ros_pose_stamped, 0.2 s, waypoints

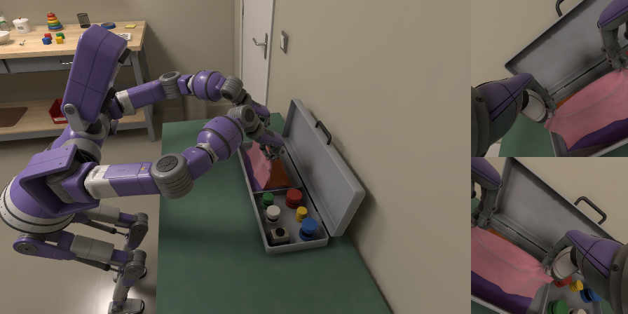R 720 -82 942, 5 0 -100, 100 0 5, 0, tips 15 40 123, 24 53 125, 6 55 124, -10 43 56. L 721 88 940, 4 0 -100, -100 0 -4, 0, tips 15 -41 123, 23 -52 125, 6 -51 124, -10 -43 56. Base. Camera 456 -856 1613, 13 76 -64, 99 -17 0
right_pose: {position: {x: 0.7201, y: -0.0824, z: 0.9422}, orientation: {x: 0.708, y: 0.705, z: 0.017, w: 0.018}}
right_gripper: {position: 0.0000}
right_thumb: {thumb_x: 0.0151, thumb_y: 0.0405, thumb_z: 0.1227}
right_index: {index_x: 0.0240, index_y: 0.0526, index_z: 0.1252}
right_middle: {middle_x: 0.0057, middle_y: 0.0545, middle_z: 0.1244}
right_ring: {ring_x: -0.0098, ring_y: 0.0430, ring_z: 0.0560}
left_pose: {position: {x: 0.7213, y: 0.0880, z: 0.9402}, orientation: {x: -0.707, y: 0.707, z: -0.015, w: 0.015}}
left_gripper: {position: 0.0000}
left_thumb: {thumb_x: 0.0155, thumb_y: -0.0411, thumb_z: 0.1230}
left_index: {index_x: 0.0234, index_y: -0.0517, index_z: 0.1255}
left_middle: {middle_x: 0.0056, middle_y: -0.0514, middle_z: 0.1239}
left_ring: {ring_x: -0.0098, ring_y: -0.0429, ring_z: 0.0563}
base: {forward: 0.0000, left: 0.0000, turn_left: 0.000}

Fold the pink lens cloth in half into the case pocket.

right_pose: {position: {x: 0.6948, y: -0.0823, z: 0.9547}, orientation: {x: 0.708, y: 0.705, z: 0.029, w: 0.028}}
right_thumb: {thumb_x: 0.0164, thumb_y: 0.0473, thumb_z: 0.1205}
right_index: {index_x: 0.0228, index_y: 0.0477, index_z: 0.1228}
right_middle: {middle_x: 0.0063, middle_y: 0.0528, middle_z: 0.1229}
right_ring: {ring_x: -0.0098, ring_y: 0.0422, ring_z: 0.0565}
left_pose: {position: {x: 0.6958, y: 0.0882, z: 0.9530}, orientation: {x: -0.706, y: 0.707, z: -0.028, w: 0.025}}
left_thumb: {thumb_x: 0.0164, thumb_y: -0.0488, thumb_z: 0.1202}
left_index: {index_x: 0.0221, index_y: -0.0465, index_z: 0.1235}
left_middle: {middle_x: 0.0062, middle_y: -0.0498, middle_z: 0.1228}
left_ring: {ring_x: -0.0098, ring_y: -0.0432, ring_z: 0.0566}
base: {forward: 0.0004, left: -0.0004, turn_left: 0.000}
